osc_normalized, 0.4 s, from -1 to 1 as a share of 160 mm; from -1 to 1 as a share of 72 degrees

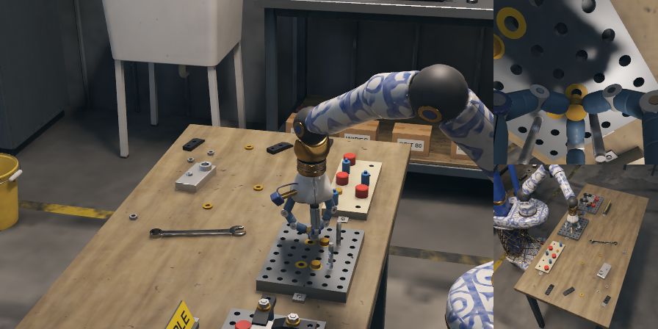R 478 -177 45, 0 0 -100, 10 -100 0, 15, tips 0 -15 132, 14 8 132, -13 7 132. Base. Camera 597 1322 944, 1 -90 -44, -100 0 -2

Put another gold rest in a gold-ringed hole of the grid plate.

[0.009, -0.006, -0.041, 0.002, -0.013, 0.000, 0.99, 0.000, 0.000, 0.000, 0.000, 0.000, 0.000, 0.000, 0.000, 0.000, 0.000, 0.000, 0.000]
